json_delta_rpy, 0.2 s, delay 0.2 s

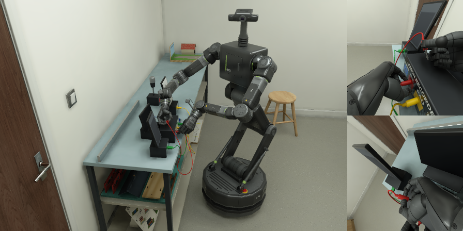R 579 -44 131, -2 92 -39, 81 -22 -55, 1, tips 19 35 106, 22 56 108, 7 46 62, -10 44 56, -22 42 51. L 502 -47 42, 51 -46 -73, -68 -74 -1, 9, tips 15 -30 124, 15 -64 125, 6 -43 74, -10 -40 66, -22 -39 59. Base. Camera 1470 1347 1078, -49 -73 -47, -82 58 -5

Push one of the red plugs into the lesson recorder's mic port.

{"right": {"position": {"x": 0.2, "y": -0.5, "z": 3.5}, "rotation": {"roll": 0.3, "pitch": -0.6, "yaw": -0.5}, "grip": 0.00}, "left": {"position": {"x": -2.5, "y": 2.5, "z": 12.8}}}
